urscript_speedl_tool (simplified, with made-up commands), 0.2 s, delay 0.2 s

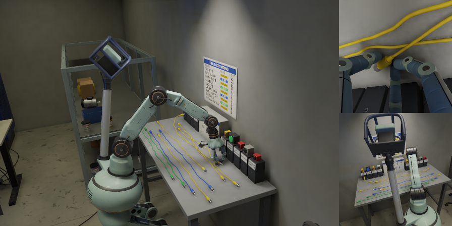R 241 924 1506, 17 97 -19, 60 6 80, 16, tips 0 -34 146, 5 2 144, -8 5 146. Base. Camera 937, -3 37 93, 100 7 0

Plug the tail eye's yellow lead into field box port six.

speedl(in_tool([0.000, 0.000, 0.000, 0.00, 0.00, 0.00]), a=5)
rq_move(234)
set_thumb([0.000, 0.029, 0.000])
set_index([-0.049, -0.089, -0.021])
set_middle([0.028, -0.019, -0.008])
set_base([0.000, 0.000, 0.00])
